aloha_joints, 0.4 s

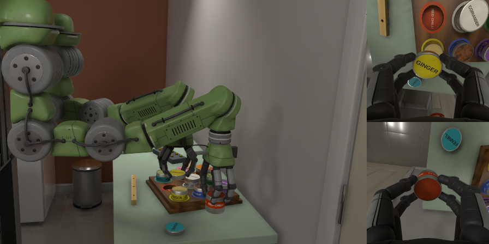R joints 4 -2 79 38 114 155 10, 539 -234 133, 0 0 -100, -16 99 0, 36, tips 19 -26 146, 18 26 146, -18 27 146, -18 -27 146. L joints -30 -8 85 36 61 -148 -80, 468 -25 123, 0 0 -100, 99 16 0, 42, tips 19 28 146, 18 -30 147, -18 -31 146, -18 30 146. Torso joints 722. Base. Camera 276 -1056 515, 19 96 -21, 98 -19 4
[-0.519, -0.141, 1.488, 0.625, 1.057, -2.590, -1.404, 0.33, 0.019, 0.028, 0.146, 0.018, -0.030, 0.147, -0.018, -0.031, 0.146, -0.018, 0.030, 0.146, 0.075, -0.033, 1.383, 0.662, 1.995, 2.700, 0.183, 0.28, 0.019, -0.026, 0.146, 0.018, 0.026, 0.146, -0.018, 0.027, 0.146, -0.018, -0.027, 0.146, 0.722, 0.000, 0.000, 0.000]

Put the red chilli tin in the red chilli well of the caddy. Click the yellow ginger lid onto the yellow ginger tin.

[-0.516, -0.143, 1.489, 0.626, 1.059, -2.590, -1.405, 0.21, 0.018, 0.018, 0.143, 0.019, -0.017, 0.144, -0.017, -0.017, 0.143, -0.017, 0.016, 0.143, 0.072, -0.033, 1.384, 0.661, 1.993, 2.701, 0.184, 0.17, 0.018, -0.018, 0.144, 0.018, 0.014, 0.143, -0.018, 0.014, 0.143, -0.018, -0.014, 0.143, 0.723, 0.002, -0.019, 0.000]
